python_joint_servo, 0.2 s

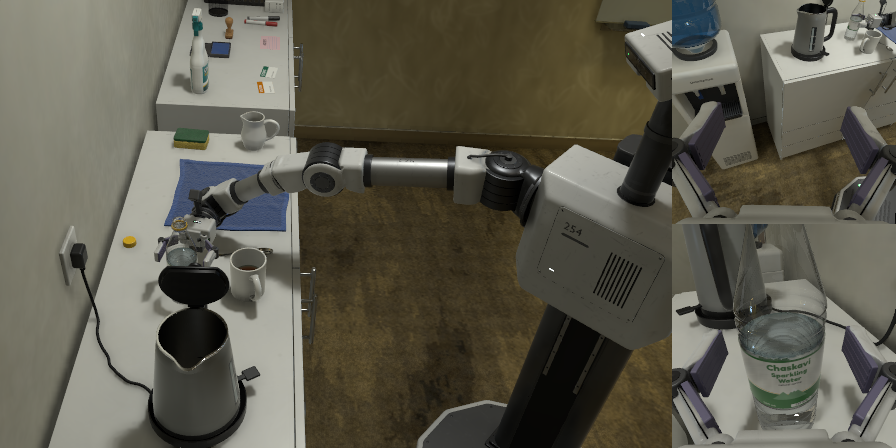R joints 85 58 34 94 -94 54, 581 -688 102, 85 53 2, 53 -85 0, 95. L joints 167 43 106 42 -50 71, 548 280 395, 42 -87 -28, -90 -43 -1, 96. Torso joints 698. Camera 1209 194 1061, -62 -48 -62, -66 75 9
right.servo_j([1.482, 1.021, 0.591, 1.639, -1.636, 0.937])
right.gripper.move(0.095)
left.servo_j([2.909, 0.759, 1.846, 0.729, -0.866, 1.232])
left.gripper.move(0.096)
torso.move(0.698)

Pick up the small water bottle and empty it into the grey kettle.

right.servo_j([1.490, 1.010, 0.599, 1.641, -1.623, 0.933])
left.servo_j([2.911, 0.761, 1.847, 0.727, -0.865, 1.234])
